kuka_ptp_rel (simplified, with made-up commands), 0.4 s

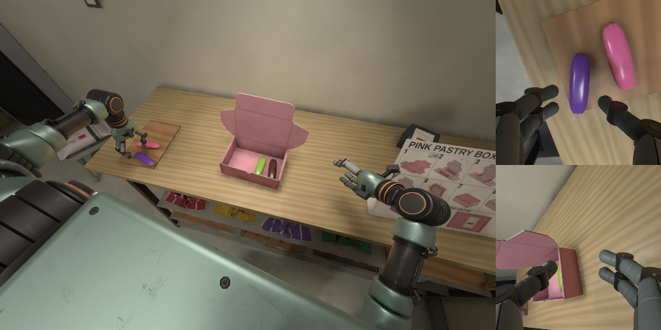R joints 4 2 118 35 -78 117, 545 -114 180, 59 54 -59, -7 -70 -71, 49, tips 0 -34 146, 12 32 146, -12 32 146. L joints -8 72 78 70 -79 160, 380 654 91, -2 8 -100, 99 -16 -3, 47, tips 0 33 146, 12 -31 147, -12 -31 147. Torso joints 766. Base. Camera 118 31 696, 52 23 -83, 41 -91 0

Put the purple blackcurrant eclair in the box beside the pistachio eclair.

R: GRIP(49.9)
L: PTP_REL {A1 4.78, A2 -8.54, A3 -5.11, A4 -8.64, A5 -0.54, A6 -3.96}
L: GRIP(47.2)
